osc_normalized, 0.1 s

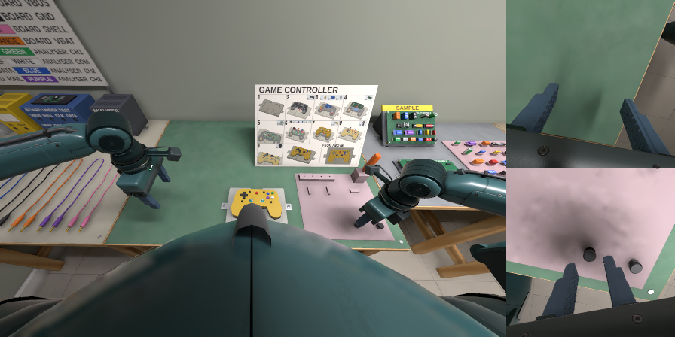R 294 -333 55, 0 0 -100, 44 -90 0, 31. L 349 256 128, 0 0 -100, -100 2 0, 74. Base. Head 0 52. Camera 105 0 536, 62 0 -78, -1 -100 0

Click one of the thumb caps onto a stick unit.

[0.000, 0.000, 0.000, 0.000, 0.000, 0.000, 0.43, 0.000, 0.000, 0.000, 0.000, 0.000, 0.000, -0.35, 0.000, 0.000, 0.000, 0.000, 0.000]
